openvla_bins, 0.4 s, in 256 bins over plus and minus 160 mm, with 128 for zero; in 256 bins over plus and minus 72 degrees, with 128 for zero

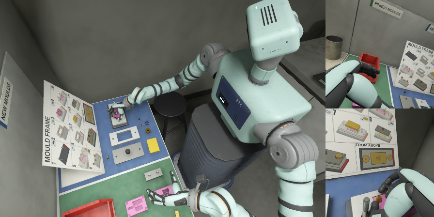R -272 55 1004, -31 89 34, -90 -39 20, 12, tips 15 20 90, 15 55 92, 6 36 60. L -7 257 622, -51 -36 78, 79 -55 26, 81, tips 13 10 103, 18 -89 104, 3 -89 105. Base. Camera 1682, 4 -59 -81

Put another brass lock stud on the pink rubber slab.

142 119 120 128 128 128 44 128 129 128 128 128 128 128 128 129 128 128 128 128 128 128 255 128 128 128 128 128 128 128 128 128 128 128 128
